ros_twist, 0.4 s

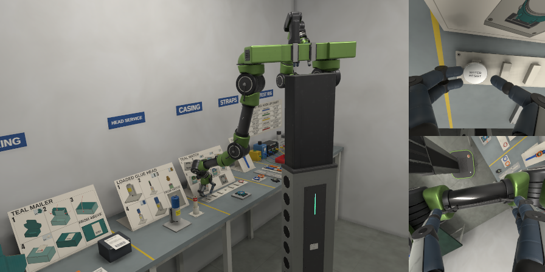R 277 -196 1652, 0 0 -100, 100 0 0, 126, tips 0 -75 146, 12 74 147, -12 74 147. L 425 406 831, 1 -3 -100, 52 -86 3, 43, tips 0 31 130, 12 -30 131, -12 -30 130. Base. Camera -1396 833 1673, 95 -22 -23, -24 -97 -6

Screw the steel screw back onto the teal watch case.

right_twist: {linear: {x: -0.001, y: -0.001, z: 0.000}, angular: {x: 0.00, y: 0.00, z: 0.00}}
right_gripper: {position: 0.126}
right_thumb: {thumb_x: 0.000, thumb_y: 0.000, thumb_z: 0.000}
right_index: {index_x: 0.000, index_y: 0.000, index_z: 0.000}
right_middle: {middle_x: 0.000, middle_y: 0.000, middle_z: 0.000}
left_twist: {linear: {x: -0.007, y: 0.002, z: -0.013}, angular: {x: 0.01, y: 0.00, z: 0.00}}
left_gripper: {position: 0.043}
left_thumb: {thumb_x: 0.000, thumb_y: 0.000, thumb_z: 0.000}
left_index: {index_x: 0.000, index_y: 0.000, index_z: 0.000}
left_middle: {middle_x: 0.000, middle_y: 0.000, middle_z: 0.000}
cmd_vel: {linear: {x: 0.000, y: 0.000}, angular: {z: 0.000}}
